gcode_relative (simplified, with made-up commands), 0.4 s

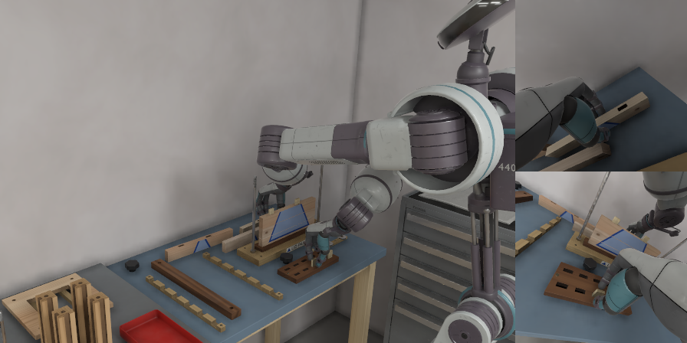R 472 -10 42, 11 0 -99, 97 -24 10, 7, tips 21 38 154, 24 78 155, 9 54 93. L 811 -162 39, 1 0 -100, -100 -2 -1, 31, tips 22 -32 153, 30 -83 154, 6 -84 154. Base. Camera -468 1262 894, 65 -68 -33, -72 -70 3

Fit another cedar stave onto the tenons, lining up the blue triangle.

T1 G91 G1 X0.0 Y0.0 Z0.0 A0.0 B0.0 C0.0 S6.7
T2 G91 G1 X-0.2 Y-0.1 Z-0.4 A0.0 B0.0 C0.0 S21.2
T2 M100 (thumb) -0.1 -6.6 0.0
T2 M100 (index) 0.1 5.3 0.0
T2 M100 (middle) 0.0 5.1 0.0
